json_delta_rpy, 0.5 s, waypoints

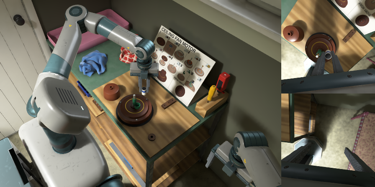R 447 -337 245, 0 0 -100, 0 -100 0, 128. L 521 209 186, 1 0 -100, 76 -65 0, 22. Base. Camera 28 -390 1075, 40 51 -76, 79 -62 0

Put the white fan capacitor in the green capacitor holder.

{"right": {"position": {"x": 0.3, "y": 0.2, "z": 0.1}, "rotation": {"roll": 0.0, "pitch": -0.1, "yaw": 0.0}}, "left": {"position": {"x": -45.8, "y": -1.4, "z": -34.9}, "rotation": {"roll": 0.1, "pitch": 0.5, "yaw": 15.0}, "grip": 0.10}}
